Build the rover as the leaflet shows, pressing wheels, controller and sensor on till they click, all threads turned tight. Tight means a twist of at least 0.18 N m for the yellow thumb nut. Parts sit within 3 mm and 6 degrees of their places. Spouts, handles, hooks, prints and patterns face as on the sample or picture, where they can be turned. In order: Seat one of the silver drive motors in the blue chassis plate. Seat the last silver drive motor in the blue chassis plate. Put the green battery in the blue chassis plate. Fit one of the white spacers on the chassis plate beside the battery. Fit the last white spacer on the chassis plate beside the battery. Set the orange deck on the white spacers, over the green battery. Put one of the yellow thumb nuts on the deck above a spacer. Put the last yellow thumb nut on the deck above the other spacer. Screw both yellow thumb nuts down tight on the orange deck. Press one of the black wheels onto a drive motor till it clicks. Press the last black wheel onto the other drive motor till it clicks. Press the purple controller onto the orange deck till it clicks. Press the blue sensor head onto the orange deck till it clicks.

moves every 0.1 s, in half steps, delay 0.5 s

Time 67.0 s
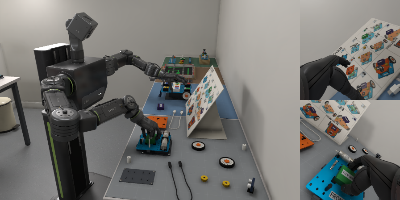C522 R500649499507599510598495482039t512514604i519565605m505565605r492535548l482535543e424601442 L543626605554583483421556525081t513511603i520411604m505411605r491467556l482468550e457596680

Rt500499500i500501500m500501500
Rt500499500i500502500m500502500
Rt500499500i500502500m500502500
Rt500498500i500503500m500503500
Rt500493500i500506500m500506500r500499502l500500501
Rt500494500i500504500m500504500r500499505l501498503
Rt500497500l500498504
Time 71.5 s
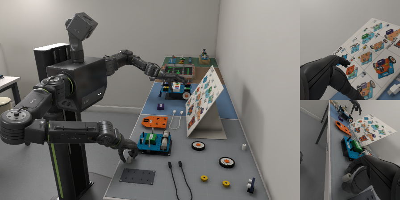C522 R476656470505600504575493565031t513518604i520561605m505561605r492534555l482533550e387598434 L543626605554583483421556525081t513511603i520411604m505411605r491467556l482468550e457596680

Ri500497501r500500501
Rt500503500i500496500m500496500
Rt500503500m500498500
Rt500503500
Rt500502499r500500499
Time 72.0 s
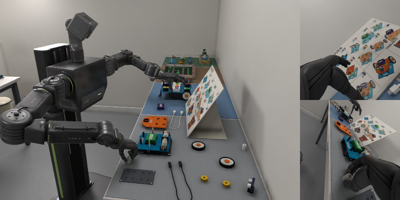C522 R476656470505600504575493565018t513524604i520555605m505555605r492534555l482533550e387598434 L543626605554583483421556525081t513511603i520411604m505411605r491467556l482468550e457596680

Rt500506498i499496499m500497498r500500498l500500498
Rt501510497i499494498m500494498r500500497
Rl500500498
Rt500510497r500500498l500500498
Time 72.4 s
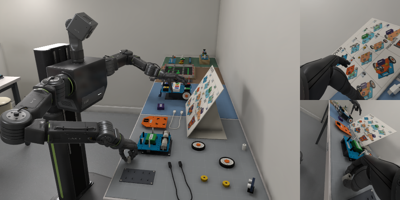C522 R476656470505600504575493565012t513526604i520551605m505550605r492534556l483533550e387598434 L543626605554583483421557525081t513511603i520411604m505411605r491467556l482468550e457596680

Rr500500498
Rr500500498l501500498
Rr500500498
hold
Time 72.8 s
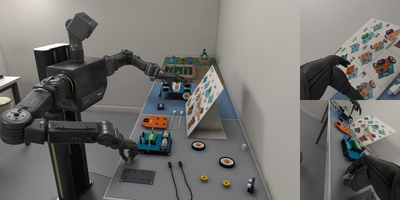C522 R476656470505600504575493565010t513527604i520549605m506549605r492534554l482533549e387598434 L543626605554583483421556525081t513511603i520411604m505411605r491467556l482468550e457596680

Rr500500498l500500498
hold
R498486501500502500500
R498464501502506499500m499495497r500501499l500501499
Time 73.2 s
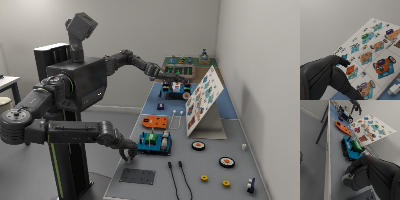C522 R476656470505600504575493565009t513528604i520549605m506549605r492533551l483533546e387598434 L543626605554583483421557525081t513511603i520411604m505411605r491467556l482468550e457596680

R502448503503514498500
R510444507504524495500
R519450516505534494500m500496498r499501499l500501499
R527458522504540492500
R532462526504542492500
R534466529502542493500
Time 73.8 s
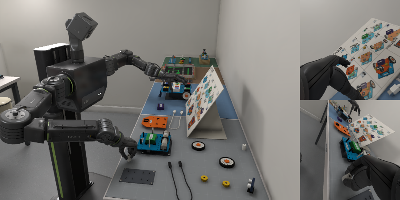C522 R476653470506600505577493564009t513528604i520549605m505549605r492534549l482534544e387597434 L543626605554583483421556525081t513511603i520411604m505411605r491467556l482468550e457596680

R537468532502542496500r500501499e543488498
R538472534500542497500e553486498
R540474533500544500500
R541474532500544503500
